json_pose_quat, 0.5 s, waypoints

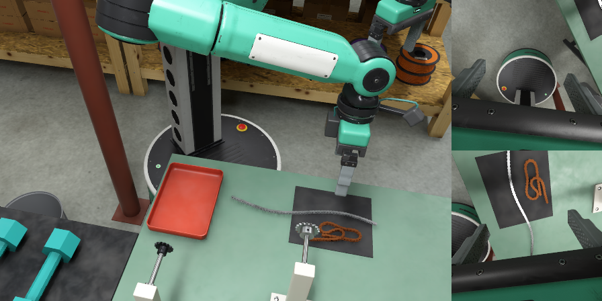R 676 -104 954, 13 -12 -98, 69 -70 18, 110. L 565 102 1071, 0 0 -100, 0 -100 0, 110. Camera 975 -556 1548, -57 36 -74, 54 84 0
{"right": {"position": [0.676, -0.104, 0.954], "rotation": [0.080, 0.921, 0.380, 0.038], "gripper": 0.110}, "left": {"position": [0.565, 0.102, 1.071], "rotation": [0.000, -1.000, 0.000, 0.001], "gripper": 0.110}}

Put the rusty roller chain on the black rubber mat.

{"right": {"position": [0.676, -0.104, 0.957], "rotation": [0.080, 0.919, 0.384, 0.038]}, "left": {"position": [0.566, 0.101, 1.071], "rotation": [0.001, -1.000, 0.000, 0.000]}}
